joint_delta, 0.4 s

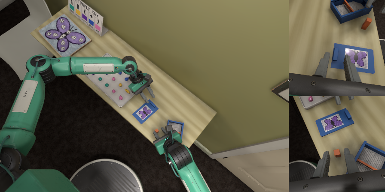R joints 52 38 -63 119 -116 64 1, 523 -23 76, 23 61 -76, 93 -36 0, 32. L joints 74 43 -86 87 -61 59 -66, 627 126 56, -8 -68 -72, -99 12 0, 32. Torso joints 585. Base. Camera 355 -78 1006, 26 23 -94, 66 -75 0

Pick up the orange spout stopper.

R491479473467489474475500 L499500500500500499500500 B500500500
